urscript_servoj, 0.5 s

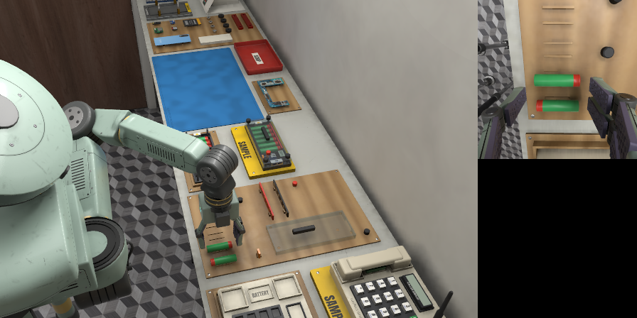R joints -89 110 67 137 60 90 -135, 509 70 875, 0 0 -100, 99 -12 0, 77. Torso joints 551. Base. Camera 286 -618 1783, 28 69 -67, 93 -37 0
servoj([-1.5543, 1.9175, 1.1776, 2.3918, 1.0519, 1.5729, -2.3526])
rq_move(92)
set_torso([0.551])
set_base([0.000, 0.000, 0.0000])

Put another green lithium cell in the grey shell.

servoj([-1.5533, 1.9074, 1.2050, 2.4050, 1.0762, 1.5550, -2.3555])
